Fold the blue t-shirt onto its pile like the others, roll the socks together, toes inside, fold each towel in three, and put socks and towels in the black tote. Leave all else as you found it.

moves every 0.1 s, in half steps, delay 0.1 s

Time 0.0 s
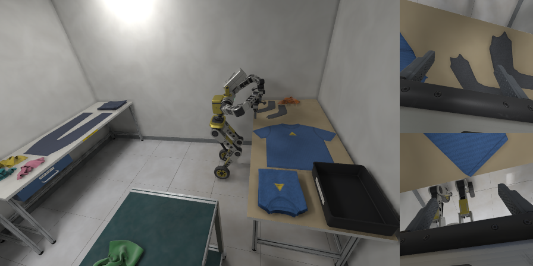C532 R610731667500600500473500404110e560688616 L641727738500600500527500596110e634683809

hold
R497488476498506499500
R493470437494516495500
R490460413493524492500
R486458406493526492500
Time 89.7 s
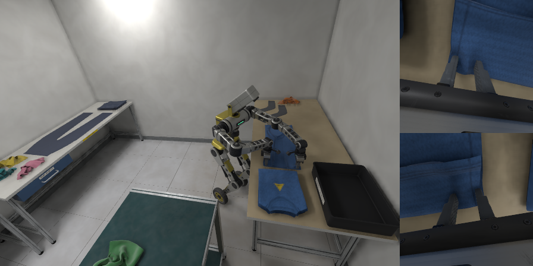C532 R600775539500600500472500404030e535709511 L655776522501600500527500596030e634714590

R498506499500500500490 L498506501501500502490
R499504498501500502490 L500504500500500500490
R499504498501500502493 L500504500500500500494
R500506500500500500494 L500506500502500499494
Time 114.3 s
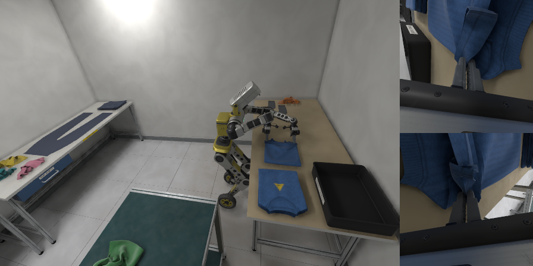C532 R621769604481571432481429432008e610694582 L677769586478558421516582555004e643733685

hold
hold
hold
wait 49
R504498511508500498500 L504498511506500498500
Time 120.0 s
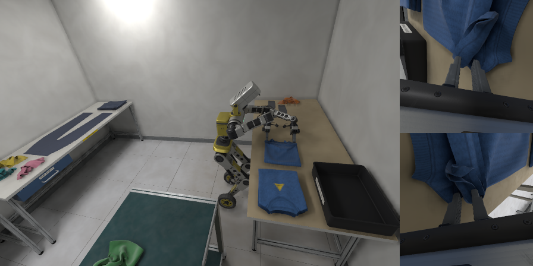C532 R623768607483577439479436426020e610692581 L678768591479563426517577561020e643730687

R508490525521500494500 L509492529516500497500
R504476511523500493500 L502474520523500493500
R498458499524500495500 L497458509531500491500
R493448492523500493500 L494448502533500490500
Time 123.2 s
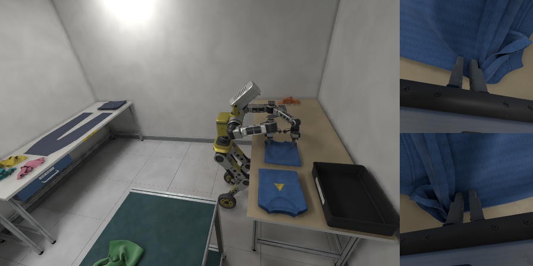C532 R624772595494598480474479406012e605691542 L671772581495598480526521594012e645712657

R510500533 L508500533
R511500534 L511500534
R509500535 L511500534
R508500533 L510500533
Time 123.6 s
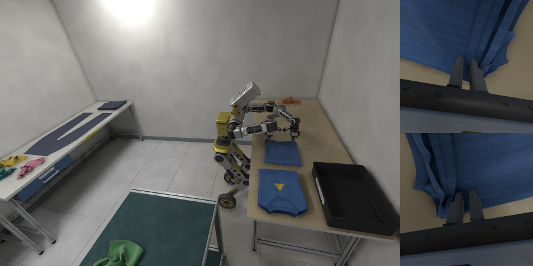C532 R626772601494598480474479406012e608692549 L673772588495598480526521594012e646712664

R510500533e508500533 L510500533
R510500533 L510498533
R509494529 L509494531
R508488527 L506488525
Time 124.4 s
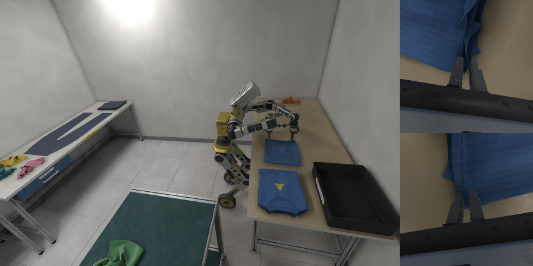C532 R629769614494598480474479406012e610692560 L677769601494598480526521594012e647710675

R498436494508500498500 L498436494506500498500
R498436494506500498500 L498436494508500498500
R498438494504500499500 L498438494508500498500
R498442494506500498500 L498440494506500498500
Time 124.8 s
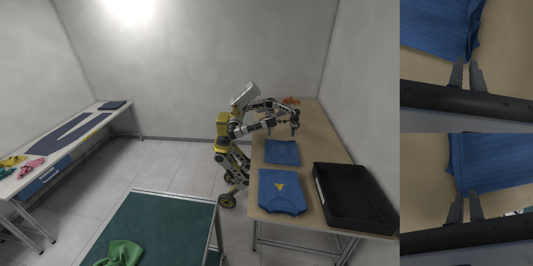C532 R629756614496599484473484405012e608686556 L677756600496599484527517595012e646703673

R499462496 L499462498
hold
L500502500
hold
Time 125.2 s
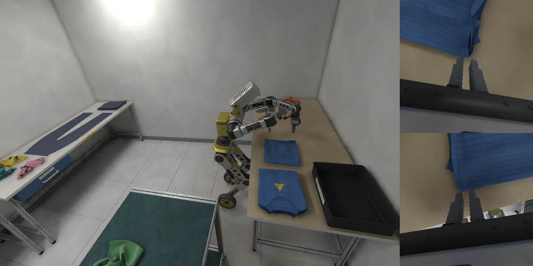C532 R629748613496599487473486405012e606683553 L677748600497599486527514595012e646699671

hold
L500500500
R502496499e499490502 L500496500e499490498
R500482500e499476502 L500482500e499476498
R500466500e501464502 L500464500e499464498
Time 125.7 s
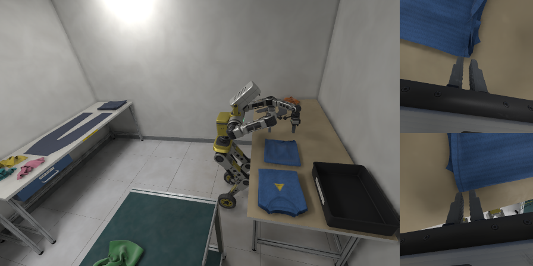C532 R629748613496599487473486405012e606682554 L677748599496599486527514595012e646698671

R500454500e500456500 L500454500e499456498
R500450500e498454501 L500450500e499454498
R500454500e498458501 L500454500e499456498
R500462500e500464500 L500462500e499462498
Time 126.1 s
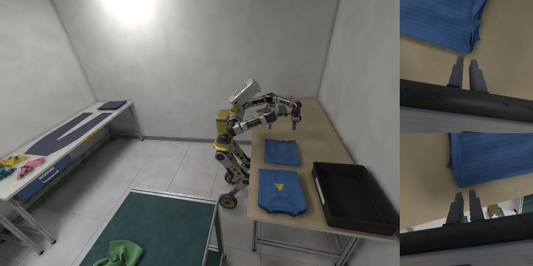C532 R629739613496599487473486405012e606673554 L677739599497599486527514595012e646690671

R500476500e502470501 L500476500e502470499
Re504484501
hold
hold
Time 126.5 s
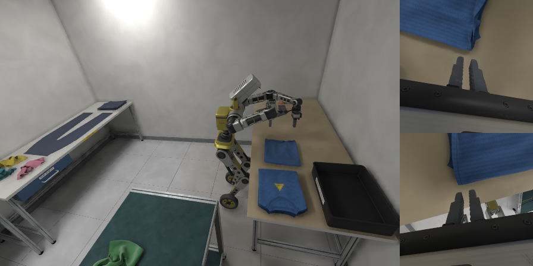C532 R629733613496599487473486405012e606667554 L677733599497599486527514595012e646683671

hold
hold
B497500500
B485500500
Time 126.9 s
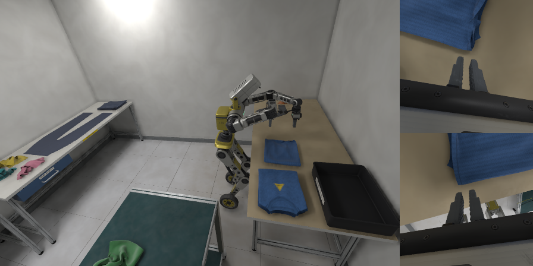C532 R629733613496599487473486405012e606667554 L677733599497599486527514595012e646683671

B469500500
B456500500
B452500500
B456500499
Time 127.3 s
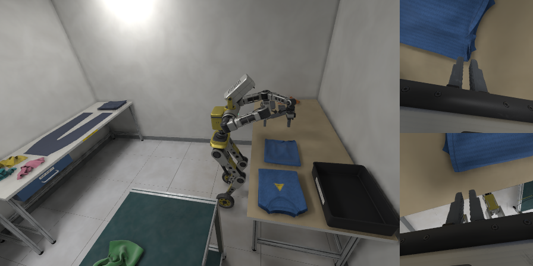C532 R615733617496599487473486405012e595667557 L663733604497599486527514595012e635683674

B467500499
B484500500
B497500498
L506504500501500502500 B503500492
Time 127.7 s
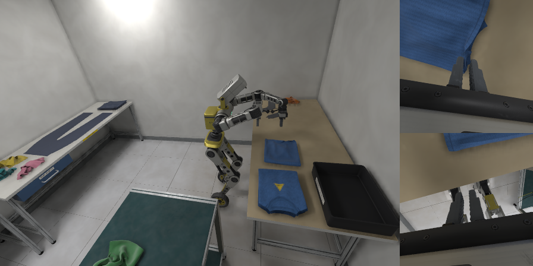C532 R603733621497599486473486405012e581667561 L651733607497599486527514595012e621683679

L502502499 B502500485
B500500477
B499500470
L499500498 B500500464
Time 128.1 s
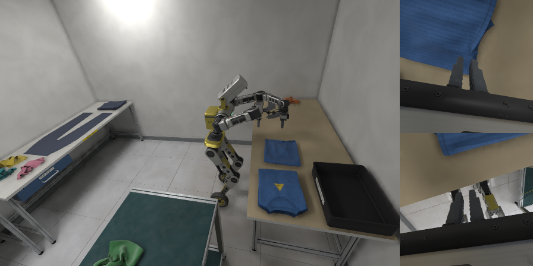C532 R604733616496599487468486406012e579667559 L651733600495599486532514594012e623683674

B500500458
R499500498 B500500452
B499500446
B500500441
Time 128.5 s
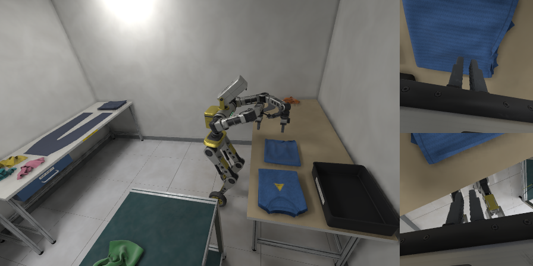C532 R601733605494599488456486411012e569667552 L645733583494599487544514589012e628683661

L499500498 B500500436
B500500432
B500500428
B500500424
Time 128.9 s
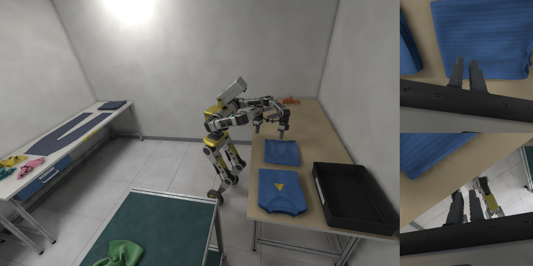C532 R593733589492599489439486422012e552667544 L632733559491599489560514578012e630683640

B500500421
B500500419
L498500501500502500500 B500500417
B500500415
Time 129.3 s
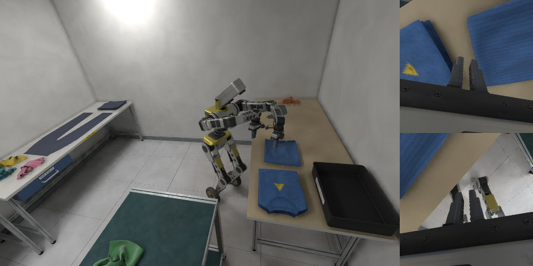C532 R581733573489599491423486438012e530667539 L611733534489599491577514562012e629683613

B500500415
B500500415
B500500416
B500500417
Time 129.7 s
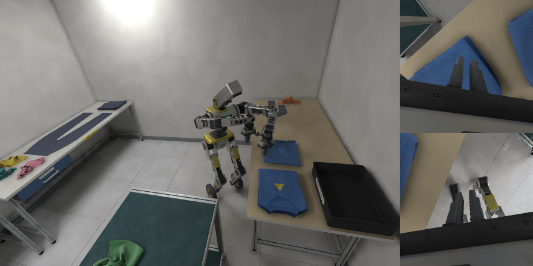C532 R563733560487599494409486460012e506667539 L583733514487599495591514539012e620683586

B500500419
B500500421
B500500423
B500500427
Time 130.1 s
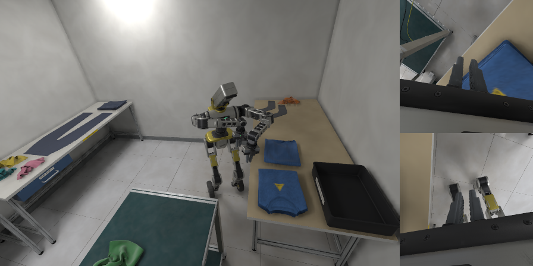C532 R544733551486599498402486483012e483667545 L552733502486599498598514516012e605683563

B500500431
L502498499 B500500435
B500500440
B500500446
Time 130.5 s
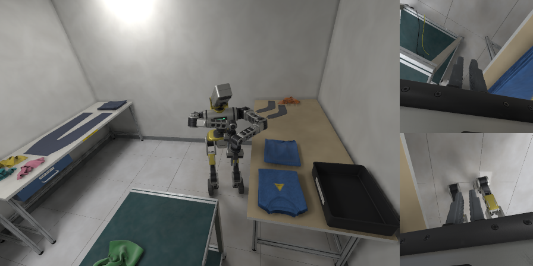C532 R526733548486599500401486503012e465667555 L525733498486599501599514496012e588683547

B500500451
B500500457
B500500463
L502500499 B500500470
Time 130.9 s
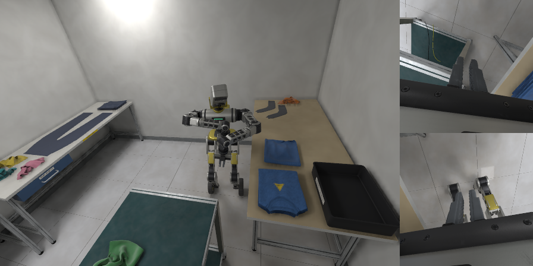C532 R514733548486599502402486517012e454667564 L505733499486599503597514482012e575683538

L502500499500498500500 B500500477
R502500499 B500500484
L502500499 B500500491
hold
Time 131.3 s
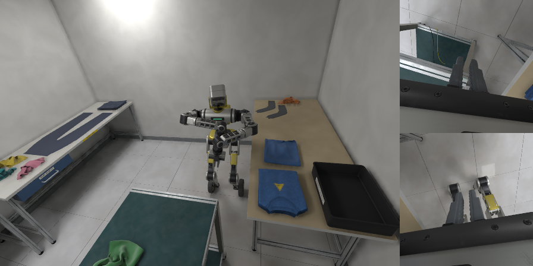C532 R509733548487599503404486523012e449667569 L497733500487599503596514477012e567683534

hold
hold
hold
hold
B506500500
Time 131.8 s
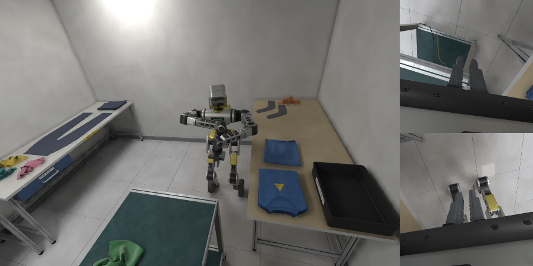C532 R509733548486599503404486524012e449667569 L497733500486599503596514477012e567683534

B518500500
B534500500
B547500500
B555500500
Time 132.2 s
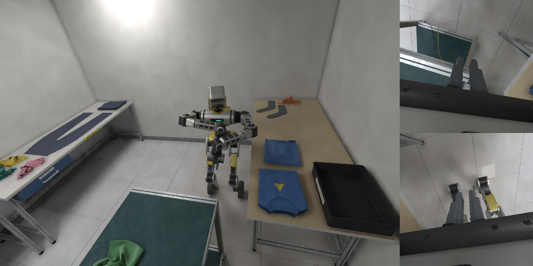C532 R506733539486599503404486524012e447667562 L494733491486599503596514477012e565683527

B558500500
B558500500
B552500500
B543500500
